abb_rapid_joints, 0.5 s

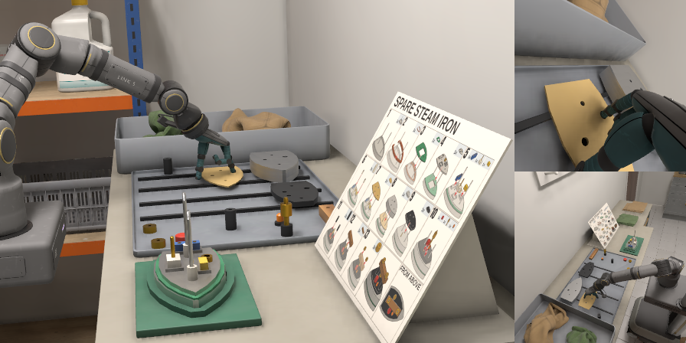R joints 106 -50 131 88 55 25 -19, 510 342 23, 0 0 -100, 92 39 0, 55, tips 13 -7 104, 13 84 105, 6 37 62. Torso joints 465. Base. Camera 355 -1471 467, 13 96 -24, 99 -15 -4
MoveAbsJ [106.5,-50.1,130.6,88.1,54.6,25.1,-19.0], vmax, fine, tool0;
g_MoveTo 54.7;
Set_thumb [12.7,-6.8,104.4];
Set_index [12.8,84.5,105.2];
Set_middle [5.5,36.6,62.4];
Set_torso [465.0];
Set_base [0.0,0.0,0.0];

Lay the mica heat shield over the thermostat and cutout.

MoveAbsJ [106.7,-50.3,131.1,88.3,54.9,24.8,-19.4], vmax, fine, tool0;
g_MoveTo 54.6;
Set_thumb [12.7,-6.8,104.8];
Set_index [12.7,84.7,104.9];
Set_middle [5.5,36.6,62.5];
Set_base [-0.1,0.0,0.0];
